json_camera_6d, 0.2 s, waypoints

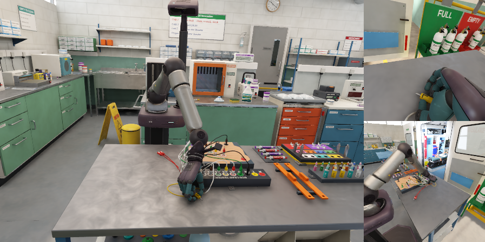R 56 286 796, 24 97 2, -63 17 -76, 11, tips 17 28 107, 18 66 108, 6 43 74, -10 40 66, -21 40 59. Base. Camera 506, 5 -95 -30
{"arm": {"position": [0.056, 0.286, 0.796], "rotation": [0.737, -0.166, -0.655, -0.633, 0.169, -0.755], "gripper": 0.011, "thumb": [0.017, 0.028, 0.107], "index": [0.018, 0.066, 0.108], "middle": [0.006, 0.043, 0.074], "ring": [-0.010, 0.040, 0.066], "little": [-0.021, 0.040, 0.059]}, "base": [0.000, 0.000, 0.000]}

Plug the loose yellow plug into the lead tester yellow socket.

{"arm": {"position": [0.052, 0.286, 0.803], "rotation": [0.739, -0.165, -0.653, -0.632, 0.166, -0.757], "gripper": 0.013, "thumb": [0.014, 0.026, 0.108], "index": [0.018, 0.067, 0.108], "middle": [0.006, 0.043, 0.074], "ring": [-0.010, 0.040, 0.065], "little": [-0.022, 0.040, 0.059]}, "base": [0.000, 0.000, 0.000]}
